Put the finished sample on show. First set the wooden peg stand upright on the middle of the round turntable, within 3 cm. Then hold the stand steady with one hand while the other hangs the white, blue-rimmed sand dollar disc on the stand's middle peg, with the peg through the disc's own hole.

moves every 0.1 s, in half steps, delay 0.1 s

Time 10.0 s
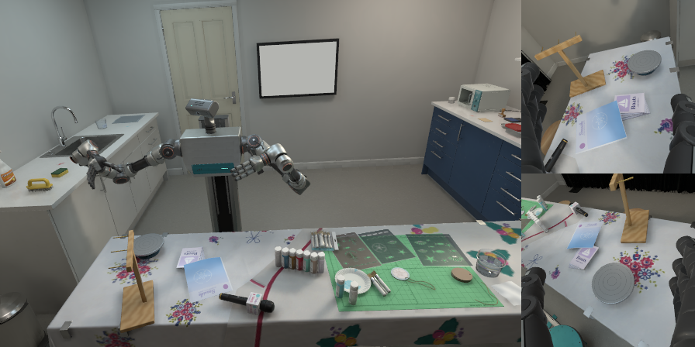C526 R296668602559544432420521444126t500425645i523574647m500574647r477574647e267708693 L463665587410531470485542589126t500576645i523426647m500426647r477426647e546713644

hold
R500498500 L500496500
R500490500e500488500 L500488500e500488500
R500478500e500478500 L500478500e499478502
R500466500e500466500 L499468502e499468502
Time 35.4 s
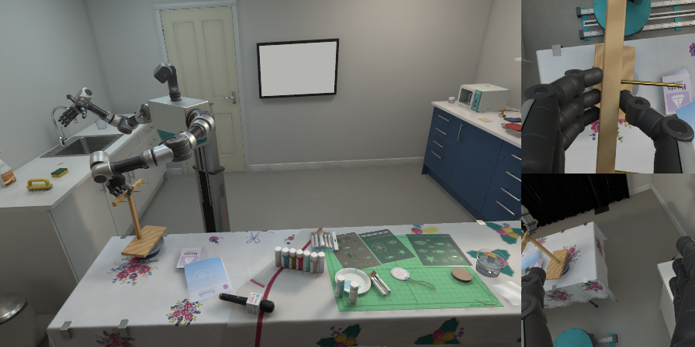C526 R214618704503544410403521507126t500425645i523574647m500574647r477574647e249658794 L330679577508590543598500481012t500517645i523487647m500487646r477487647e406622569

hold
L500500500
L496500499501500498500
L492500499501500496500
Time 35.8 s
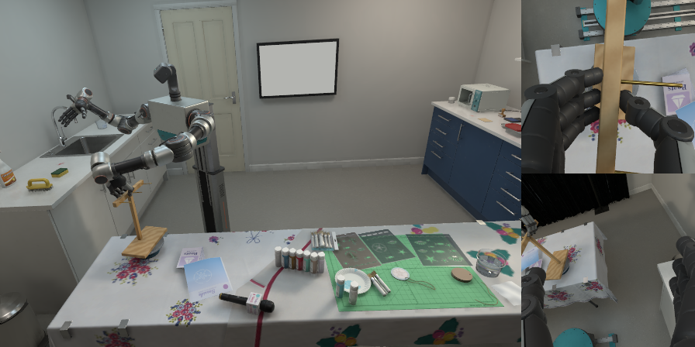C526 R214618704503544410403521507126t500425645i523574647m500574647r477574647e249658794 L330680577508590543598500481012t500517645i523487647m500487646r477487647e407622569

L490500499499500496500
L490502499499500496500
hold
hold
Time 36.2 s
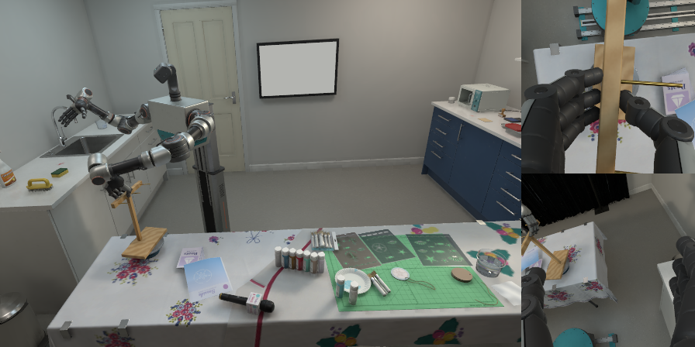C526 R214618704503544410403521507126t500425645i523574647m500574647r477574647e249658794 L328680576510590543598498481012t500517645i523487647m500487646r477487647e403622570

hold
hold
L499496502
L499500502t500488495i500507497m500506498r500507497
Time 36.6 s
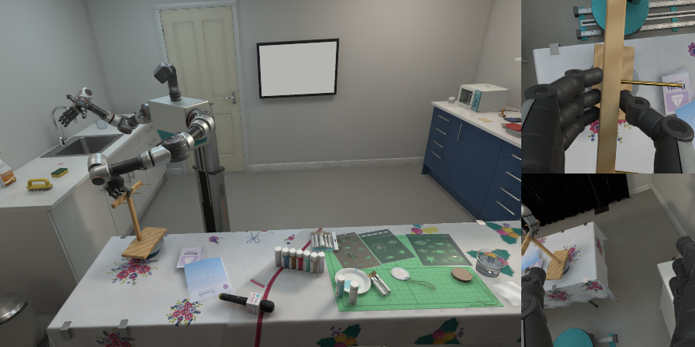C526 R214618704503544410403521507126t500425645i523574647m500574647r477574647e249658794 L328681576510590543598498481012t500517645i523487647m500487646r477487647e403622570

Lt500501500i500501500m500501500r500501500
Li500499500m500499500r500499500
Lt500501500i500498500m500498500r500498500
Lt500501500i500497500m500497500r500498500
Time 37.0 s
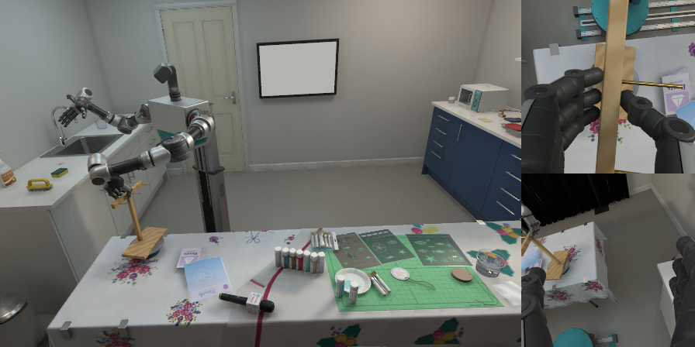C526 R214618704503544410403521507126t500425645i523574647m500574647r477574647e249658794 L328681576510590543598498481016t500519645i523486647m500486647r477486647e403623570

L500498500t500502500i500497500m500497500r500498500
L500496500t500509500i500490500m500491500r500490500
L500496500t500509500i500490500m500491500
L500484500t500506500
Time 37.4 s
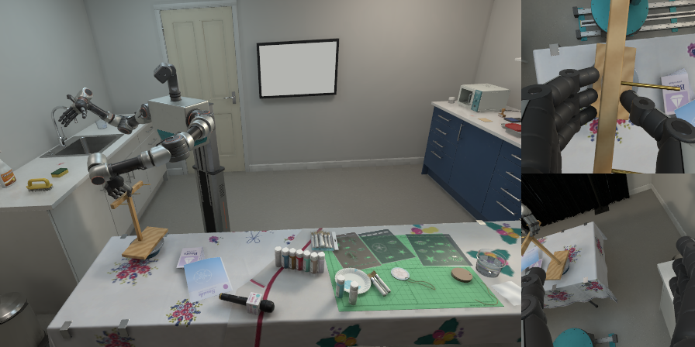C526 R214618705503544410403521507126t500425645i523574647m500574647r477574647e249658794 L328680576511590543598497481026t500523645i523480647m500480647r477479647e403622570

L500462500m500496500
L500440500
L500426500
L500424500
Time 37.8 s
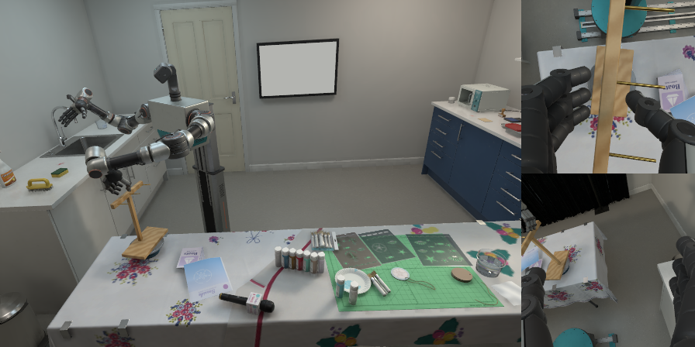C526 R214618704503544410403521507126t500425645i523574647m500574647r477574647e249658794 L328670576510590543598498481035t500527645i523474647m500474647r477474647e403619570

L499434502
L500454500
L500478500
L500496500
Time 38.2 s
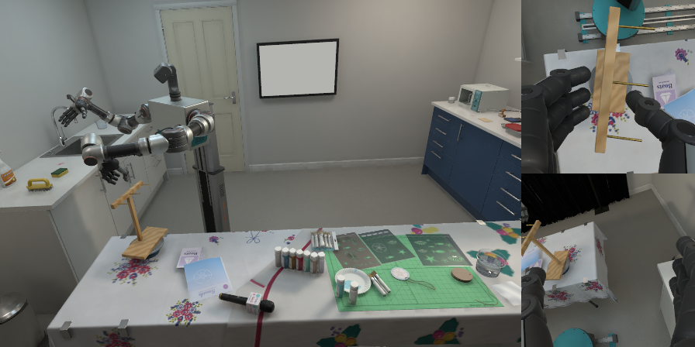C526 R214618705503544410403521507126t500425645i523574647m500574647r477574647e249658794 L328658576510590543598498482036t500527645i523474647m500474647r477474647e403612570

hold
hold
B500500501
B498502503
B496504506
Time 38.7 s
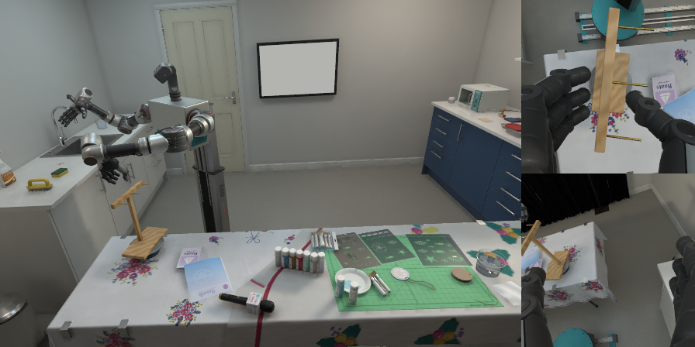C526 R214618704503544410403521507126t500425645i523574647m500574647r477574647e249658793 L328658576511590543598497482036t500527645i523474647m500474647r477474647e403612570

B495507510
B494509514
B491511517
B489514520
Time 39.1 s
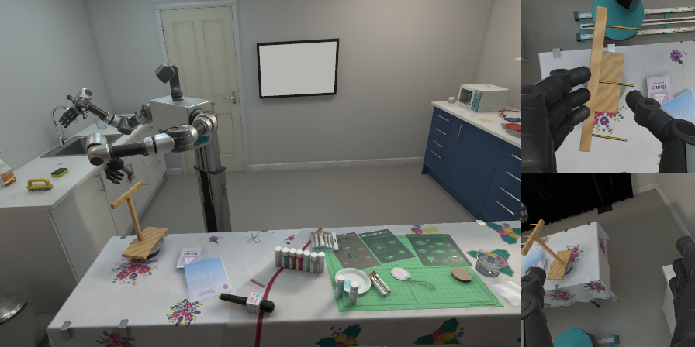C526 R217618700506544410402521504126t500425645i523574647m500574647r477574647e250658790 L335658575509590543599497484036t500527645i523474647m500474647r477474647e410612571

B488517523
B486519527
B485522530
B484526533
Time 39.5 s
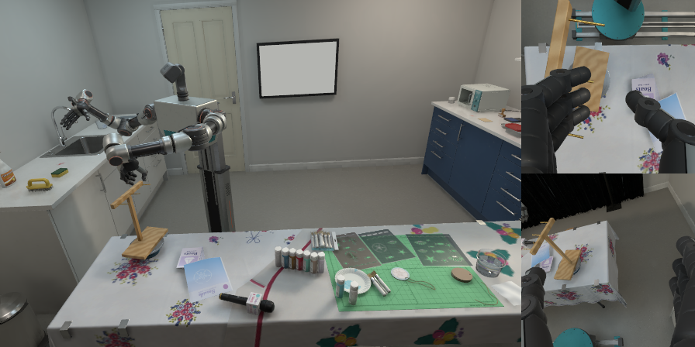C526 R227618688512544411402521497126t500425645i523574647m500574647r477574647e254658780 L354658572506590544600497491036t500527645i523474647m500474647r477474647e429612573

B482528535
B481532538
B481536541
B480539544
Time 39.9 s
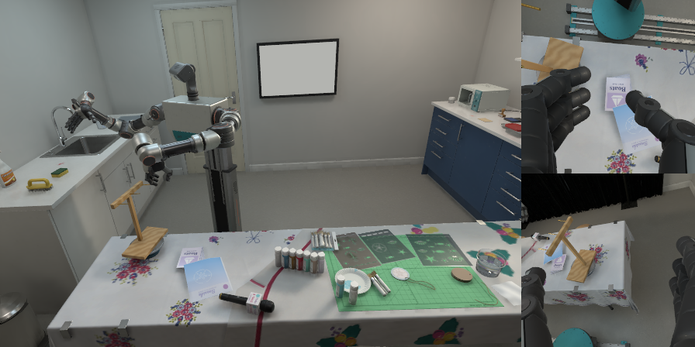C526 R246618671521544413403521487126t500425645i523574647m500574647r477574647e262657765 L384658569502590544600497502036t500527645i523474647m500474647r477474647e459612578

B480543546
B480547548
B480550550
B482554552
